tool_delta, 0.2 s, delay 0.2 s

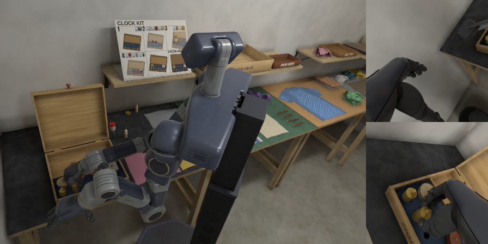R -328 934 719, -1 100 0, -90 -1 43, 18, tips 15 29 124, 23 62 125, 5 62 126, -10 43 56, -22 42 51. L -241 801 480, 0 100 1, 100 0 6, 96, tips 15 12 123, 21 -106 124, 4 -106 125, -13 -107 122, -28 -104 102. Base. Camera 996, 9 59 80, 99 -15 0

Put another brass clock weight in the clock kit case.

R500499509500500500485t501519494i499490497m500490496r500500500l501499501 L500500500 B500500500
